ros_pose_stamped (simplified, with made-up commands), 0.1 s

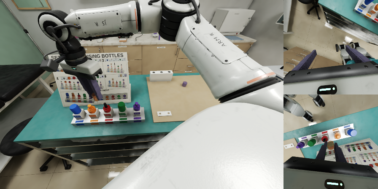R 494 -51 169, -1 -1 -100, 82 57 -1, 30. L 330 310 250, 0 0 -100, 0 -100 0, 128. Base. Head -36 46. Camera 135 -47 481, 56 -41 -72, -59 -81 0
right_pose: {position: {x: 0.4945, y: -0.0507, z: 0.1693}, orientation: {x: -0.464, y: -0.886, z: 0.005, w: 0.004}}
right_gripper: {position: 0.0301}
left_pose: {position: {x: 0.3303, y: 0.3101, z: 0.2502}, orientation: {x: -1.000, y: -0.001, z: 0.000, w: 0.000}}
left_gripper: {position: 0.1280}
base: {forward: 0.0000, left: 0.0000, turn_left: 0.000}
head: {pan: -0.627, tilt: 0.803}

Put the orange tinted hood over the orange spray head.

right_pose: {position: {x: 0.5017, y: -0.0153, z: 0.1643}, orientation: {x: -0.441, y: -0.898, z: 0.001, w: 0.003}}
right_gripper: {position: 0.0262}
left_pose: {position: {x: 0.3301, y: 0.3099, z: 0.2502}, orientation: {x: -1.000, y: -0.001, z: 0.000, w: 0.000}}
base: {forward: 0.0001, left: -0.0002, turn_left: 0.000}
